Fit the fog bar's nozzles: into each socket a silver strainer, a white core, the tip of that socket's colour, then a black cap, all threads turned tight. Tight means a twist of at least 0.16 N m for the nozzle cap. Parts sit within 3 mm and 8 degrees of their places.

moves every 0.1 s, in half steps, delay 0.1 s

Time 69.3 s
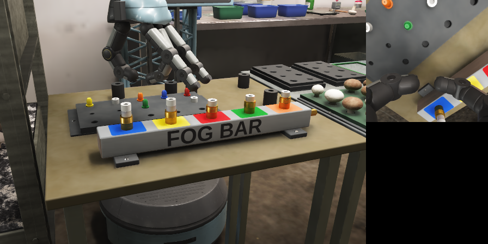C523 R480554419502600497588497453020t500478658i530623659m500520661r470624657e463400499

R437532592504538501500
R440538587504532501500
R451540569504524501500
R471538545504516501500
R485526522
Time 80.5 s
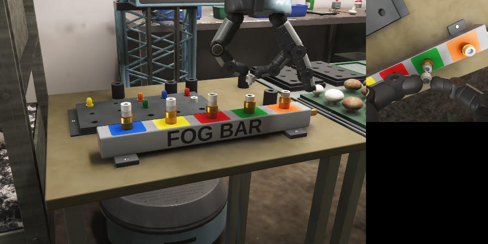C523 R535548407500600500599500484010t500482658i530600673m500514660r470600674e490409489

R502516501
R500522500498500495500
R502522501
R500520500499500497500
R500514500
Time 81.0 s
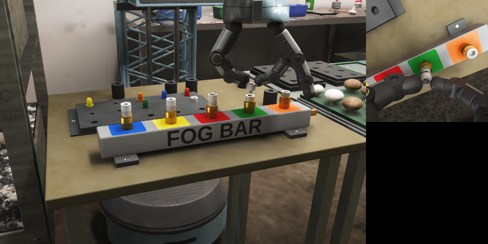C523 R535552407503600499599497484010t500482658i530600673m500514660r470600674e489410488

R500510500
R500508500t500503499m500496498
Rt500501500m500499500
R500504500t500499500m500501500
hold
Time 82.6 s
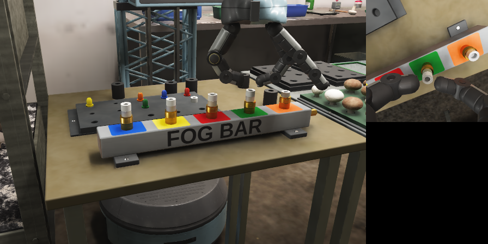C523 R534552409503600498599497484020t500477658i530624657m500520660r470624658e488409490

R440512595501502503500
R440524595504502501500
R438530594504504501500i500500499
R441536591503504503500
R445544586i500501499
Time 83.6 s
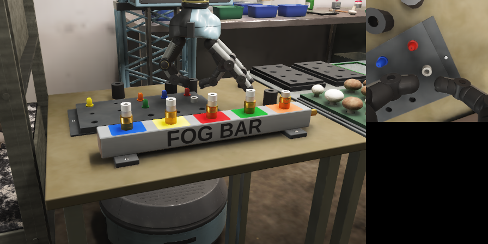C523 R509566446500600499598500480020t500477658i530625656m500520660r470624657e481397500

hold
R500500500
R500502500
R500508500
R501516498
R501524498
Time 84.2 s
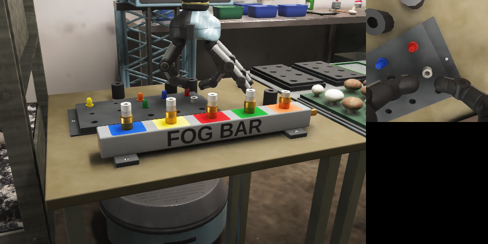C523 R509566446500600499598500480020t500477658i530625657m500520660r470624657e482397499

R501526498
R500520500
R500514500t500502500m500497500
R500508500t500505500m500494500
R500506500
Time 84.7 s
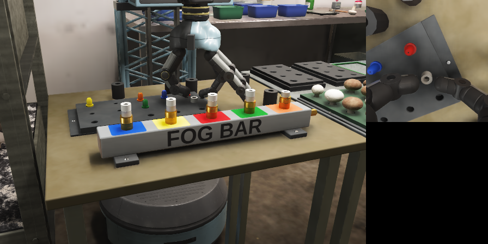C523 R509571446500600500598500480019t500478658i530625657m500520660r470624657e483400496

Rt500505500m500494500
Rt500504500m500494500
Rt500499500m500498499
Rt500501498i500495504m500495497r500496504
Ri500493506m500495496r500493506
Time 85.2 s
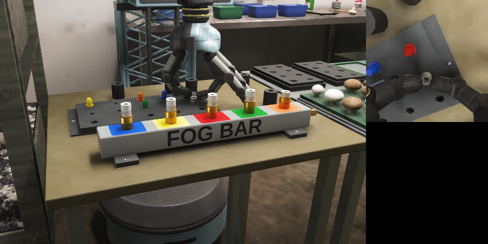C523 R509572446500600499598500480010t500482659i530625657m500515661r470624657e483401496

R500496500t500504498i500493506m500494497r500493506
R500486500i500492506r500492506
R505468498i500492506m500495498r500492506
R512450491i500492506r500492506
R529436479i500492505r500492505
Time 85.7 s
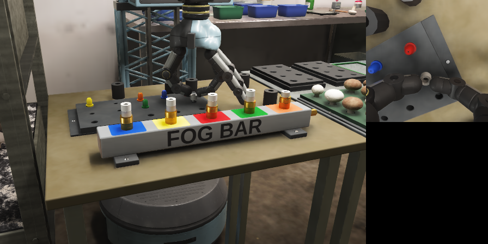C523 R510569446500600500598500480009t500481658i530615665m500514660r470615665e483399497

R547432464i500492505r500493504e504480518
R567436450i500493504r500495503e514492509
R576444445502500501500i500493504r500494503
R581454442
R584460439
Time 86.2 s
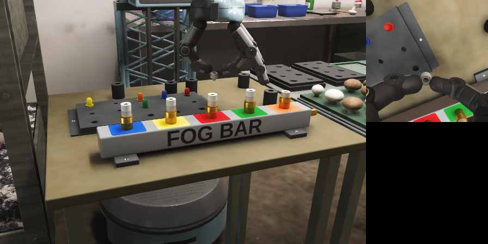C523 R522553436500600500598500480009t500481658i530604672m500514660r470605671e485395501

R585468437i500498501r500497501
R585474437
R584484439
R582494439
R567506452
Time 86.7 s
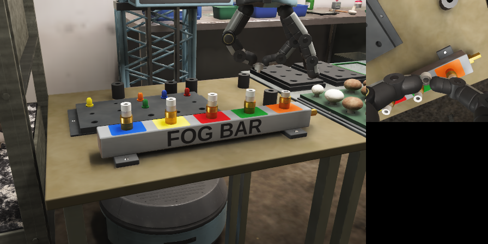C523 R544546421500600501598500480009t500481658i530600674m500514660r470600673e495402496

R543516471
R517514487
R504508495
hold
hold
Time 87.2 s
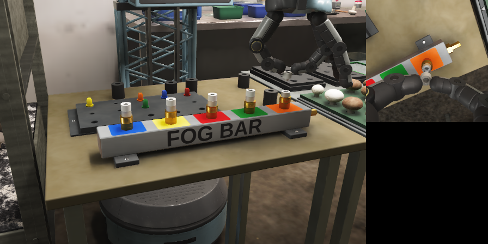C523 R554548414500600501598500480009t500481658i530600674m500514660r470600673e502409491

hold
R500508500497500501500
R503516499
R503524499
R501522498
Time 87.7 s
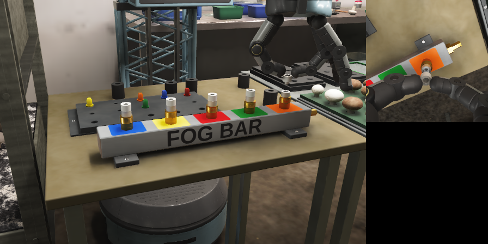C523 R554550414499600499598500480009t500481658i530600674m500514660r470600673e502409490

R500520500
R502514501
R502510501
R500508500t500503498m500496498
Rt500501499m500499499
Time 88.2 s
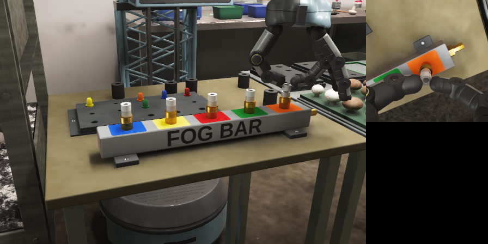C523 R554554413499600499598501480009t500481658i530600674m500514660r470599673e503412489

R499504502t500499500m500501500
hold
Rt500498500m500501500
Rt500498500m500502500
Rt500496500i500502499m500504500r500502499
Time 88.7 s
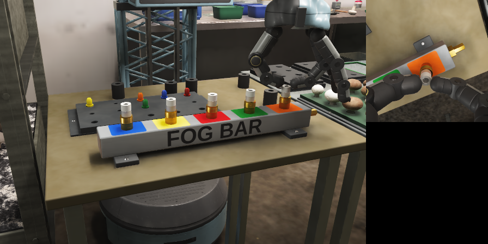C523 R554555414499600499598501480011t500480658i530600674m500515660r470599673e503412489

Ri500513493m500505500r500512493
Rt500498500i500516490r500515491
Ri500516489r500515491
R497492501i500507494m500502500r500511492
R492480504i500506495m500501500r500509493
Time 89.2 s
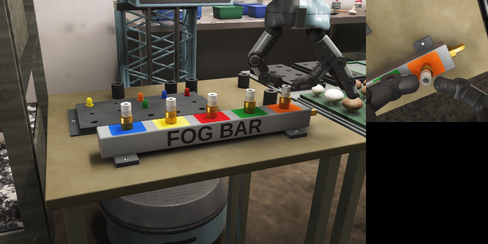C523 R554555414499600499598501480019t500477658i530614666m500520660r470615665e503412489

R470474512r500508494
R436480530i500506495
R406492542r500503498
R393500548i500506495
R393506548
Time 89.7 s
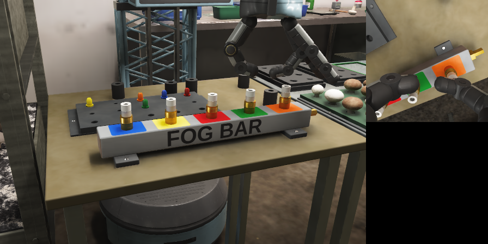C523 R540551420499600499598500480020t500477658i530616665m500520660r470624657e497405493

R394508551502502501500
R393510548i500505496
R393512548i500505496
R393516548i500505496
R395516549i500505496
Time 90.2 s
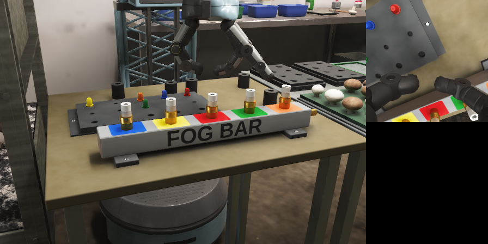C523 R513554432499600499598500479020t500477658i530621660m500520660r470624657e482396500

R395518549
R395522547
R396526545503502499500i500502498
R402530545
R420532537
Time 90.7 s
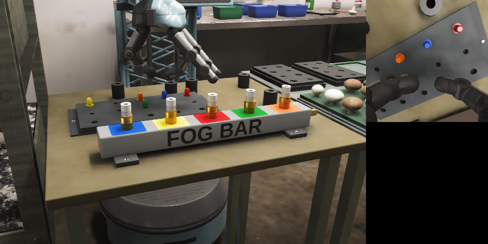C523 R487559444500600500598500478020t500477658i530623659m500520660r470624657e468393505

R449530524
R474524512
R490512505
hold
hold
